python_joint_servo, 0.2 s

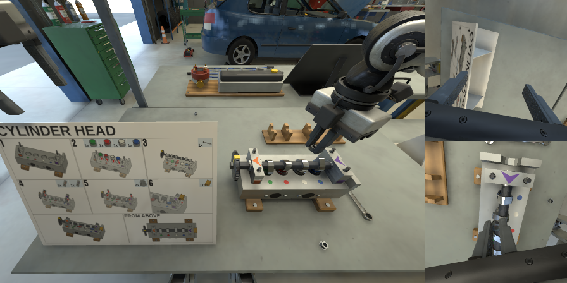R joints 112 65 -100 125 -77 93 -51, 346 -248 172, 0 -1 -100, -94 -34 0, 12. L joints 129 67 -99 104 -68 112 -49, 370 330 298, 0 0 -100, 100 0 0, 95. Torso joints 377. Base. Head 0 47. Camera 120 0 429, 68 0 -73, 0 -100 0
right.servo_j([1.962, 1.139, -1.749, 2.184, -1.339, 1.628, -0.883])
right.gripper.move(0.012)
left.servo_j([2.251, 1.166, -1.731, 1.818, -1.180, 1.952, -0.860])
left.gripper.move(0.095)
torso.move(0.377)
base.move(0.000, 0.000, 0.000)
head.move(0.000, 0.820)

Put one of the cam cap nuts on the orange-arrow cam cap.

right.servo_j([1.974, 0.977, -1.749, 2.250, -1.294, 1.554, -0.669])
right.gripper.move(0.000)
left.servo_j([2.249, 1.168, -1.731, 1.820, -1.181, 1.950, -0.861])
